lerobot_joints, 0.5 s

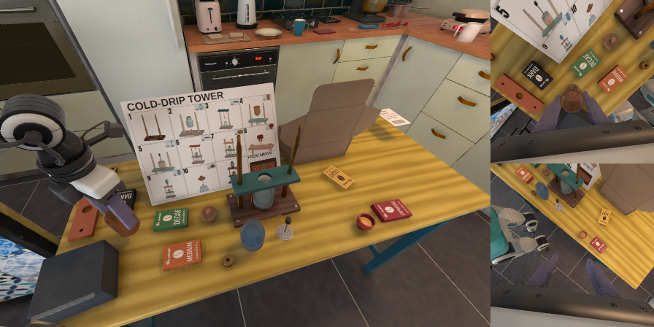R joints 115 82 -81 119 -66 105 -11, 342 -337 294, 12 17 -98, 82 -57 0, 71. L joints 116 78 -121 129 -89 83 33, 336 329 106, 0 0 -100, -28 -96 0, 54. Torso joints 331. Base. Head 8 46. Camera 150 12 521, 69 10 -72, 14 -99 0
{"right_j1.pos": 114.9, "right_j2.pos": 82.1, "right_j3.pos": -81.0, "right_j4.pos": 119.5, "right_j5.pos": -66.3, "right_j6.pos": 105.4, "right_j7.pos": -11.3, "right_grip.pos": 56, "left_j1.pos": 116.2, "left_j2.pos": 77.9, "left_j3.pos": -120.7, "left_j4.pos": 128.8, "left_j5.pos": -89.0, "left_j6.pos": 83.0, "left_j7.pos": 33.4, "left_grip.pos": 42, "t1.pos": 331.4, "forward.pos": 0.0, "left.pos": 0.0, "turn_left.pos": 0.0, "pan.pos": 8.0, "tilt.pos": 46.0}

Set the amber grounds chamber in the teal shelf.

{"right_j1.pos": 114.8, "right_j2.pos": 82.2, "right_j3.pos": -81.0, "right_j4.pos": 119.6, "right_j5.pos": -66.4, "right_j6.pos": 105.3, "right_j7.pos": -11.4, "right_grip.pos": 56, "left_j1.pos": 117.0, "left_j2.pos": 56.7, "left_j3.pos": -112.1, "left_j4.pos": 127.8, "left_j5.pos": -77.8, "left_j6.pos": 82.3, "left_j7.pos": 49.8, "left_grip.pos": 39, "t1.pos": 332.2, "forward.pos": 0.0, "left.pos": 0.0, "turn_left.pos": 0.0, "pan.pos": 7.9, "tilt.pos": 46.0}
